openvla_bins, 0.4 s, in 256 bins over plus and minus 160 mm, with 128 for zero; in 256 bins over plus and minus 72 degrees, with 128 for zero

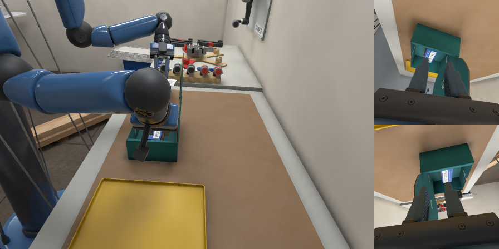R -71 12 596, -3 29 96, -100 -7 -1, 30. L -101 -196 929, -1 99 -11, 99 3 15, 30. Base. Camera 512, 5 -85 -53

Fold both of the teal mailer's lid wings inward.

161 120 124 127 128 128 81 180 122 123 123 139 131 82 128 128 128
